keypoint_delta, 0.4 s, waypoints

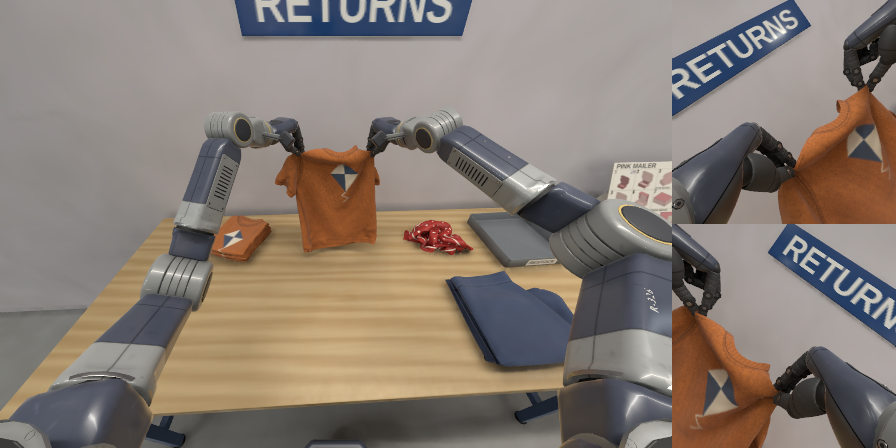R 106 258 635, -20 85 50, -31 -53 78, 0, tips 15 38 125, 24 48 125, 6 50 126, -10 43 56, -22 42 51. L -110 259 635, 22 85 48, -35 53 -77, 0, tips 16 -41 125, 25 -49 125, 6 -48 124, -10 -43 56, -22 -42 51. Base. Head 0 40. Camera 1506, 0 65 76, 100 0 0

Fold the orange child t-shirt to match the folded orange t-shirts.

R500500501502504496499499503t506543475i493482490m497478485r500500500l500500500 L500499500498502499498502499t505458476i493519490m498519488r500500500l501501501 B500500500 E500502
